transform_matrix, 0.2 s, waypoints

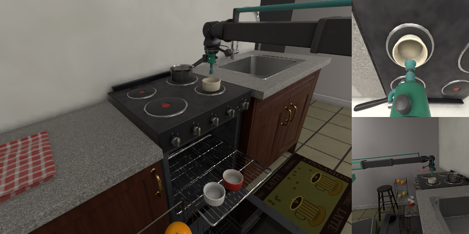R 1053 -415 998, 0 0 -100, 0 100 0, 40. Camera 654 378 1266, 55 -67 -50, -80 -60 -8
matrix: -1.000 0.000 0.001 1.053 0.000 1.000 -0.001 -0.415 -0.001 -0.001 -1.000 0.998; gripper: 0.040

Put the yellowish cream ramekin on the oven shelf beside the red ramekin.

matrix: -1.000 0.000 0.001 1.053 0.000 1.000 0.000 -0.415 -0.001 0.000 -1.000 0.977; gripper: 0.000
